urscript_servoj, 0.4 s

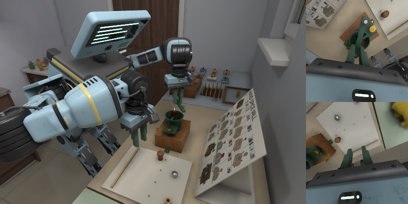R joints 139 52 -92 110 106 -98 74, 466 -252 182, 0 0 -100, -25 -97 0, 29. L joints 140 10 -90 77 109 -98 15, 521 9 218, -1 0 -100, -80 -60 0, 13. Torso joints 372. Base. Camera 704 -645 577, -37 80 -48, 91 41 -3
servoj([2.4226, 0.9129, -1.6020, 1.9286, 1.8444, -1.7171, 1.2871]) # right
rq_move(189) # right
servoj([2.4349, 0.1743, -1.5732, 1.3476, 1.8980, -1.7047, 0.2661]) # left
rq_move(224) # left
set_torso([0.372])
set_base([0.000, 0.000, 0.0000])

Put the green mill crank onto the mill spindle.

servoj([2.4228, 0.9144, -1.6015, 1.9297, 1.8448, -1.7165, 1.2869]) # right
servoj([2.4420, 0.1027, -1.5747, 1.2698, 1.9003, -1.7031, 0.2799]) # left
rq_move(255) # left
